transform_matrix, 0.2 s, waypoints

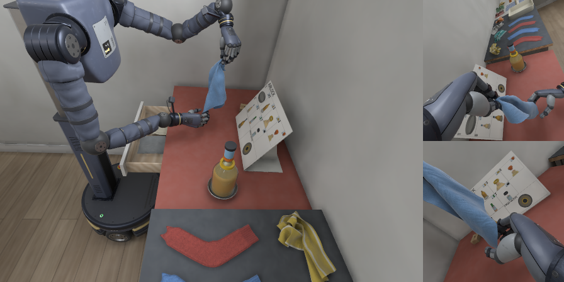R 498 77 902, 45 87 -21, 89 -46 0, 25, tips 15 27 125, 21 67 125, 4 67 125, -13 68 121, -27 70 109. L 576 98 1168, -10 -6 -99, -51 86 0, 0, tips 15 -38 125, 21 -50 126, 4 -49 126, -12 -47 121, -27 -49 109. Base. Camera 492 -847 1572, 5 73 -69, 100 1 8
right matrix: 0.097 0.890 0.447 0.498 0.184 -0.457 0.870 0.077 0.978 -0.002 -0.208 0.902; gripper: 0.025; thumb: 0.015 0.027 0.125; index: 0.021 0.067 0.125; middle: 0.004 0.067 0.125; ring: -0.013 0.068 0.121; little: -0.027 0.070 0.109
left matrix: -0.856 -0.507 -0.105 0.576 -0.503 0.862 -0.062 0.098 0.122 0.000 -0.993 1.168; gripper: 0.000; thumb: 0.015 -0.038 0.125; index: 0.021 -0.050 0.126; middle: 0.004 -0.049 0.126; ring: -0.012 -0.047 0.121; little: -0.027 -0.049 0.109
base: 0.000 0.000 0.000

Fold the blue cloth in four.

right matrix: 0.097 0.889 0.447 0.498 0.183 -0.457 0.870 0.077 0.978 -0.002 -0.207 0.902; gripper: 0.014; thumb: 0.015 0.033 0.125; index: 0.021 0.063 0.125; middle: 0.004 0.062 0.125; ring: -0.013 0.064 0.121; little: -0.027 0.065 0.109
left thumb: 0.016 -0.056 0.119; index: 0.020 -0.040 0.122; middle: 0.004 -0.044 0.123
